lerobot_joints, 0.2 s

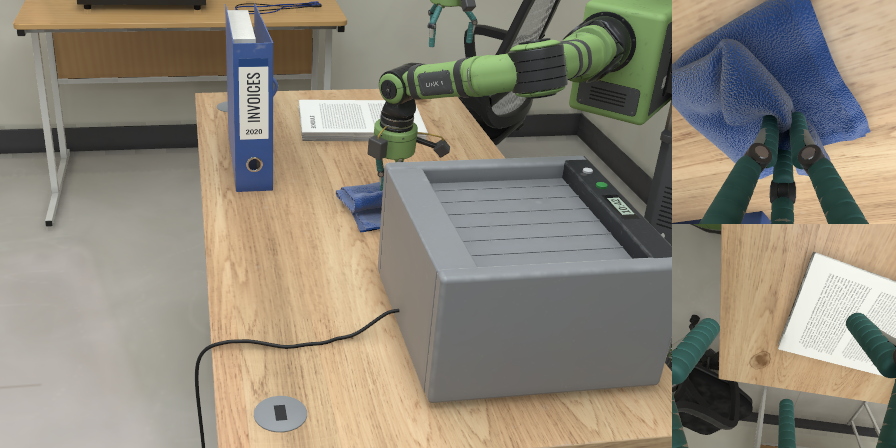R joints 118 1 -105 73 -59 86 -113, 474 53 225, 0 0 -100, 0 100 0, 102. L joints 39 104 -58 109 96 -66 61, 329 494 51, 6 -4 -100, -80 59 -7, 10. Torso joints 599. Camera -484 1851 839, 50 -72 -48, -81 -58 4
{"right_j1.pos": 117.8, "right_j2.pos": 1.3, "right_j3.pos": -105.3, "right_j4.pos": 73.0, "right_j5.pos": -59.1, "right_j6.pos": 85.6, "right_j7.pos": -113.4, "right_grip.pos": 100, "left_j1.pos": 38.9, "left_j2.pos": 103.6, "left_j3.pos": -57.6, "left_j4.pos": 109.3, "left_j5.pos": 96.4, "left_j6.pos": -66.1, "left_j7.pos": 61.0, "left_grip.pos": 10, "t1.pos": 598.9}

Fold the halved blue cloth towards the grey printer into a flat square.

{"right_j1.pos": 117.8, "right_j2.pos": 1.3, "right_j3.pos": -105.3, "right_j4.pos": 72.9, "right_j5.pos": -59.1, "right_j6.pos": 85.6, "right_j7.pos": -113.4, "right_grip.pos": 100, "left_j1.pos": 38.4, "left_j2.pos": 104.3, "left_j3.pos": -59.4, "left_j4.pos": 108.9, "left_j5.pos": 96.7, "left_j6.pos": -63.8, "left_j7.pos": 59.7, "left_grip.pos": 5, "t1.pos": 598.9}
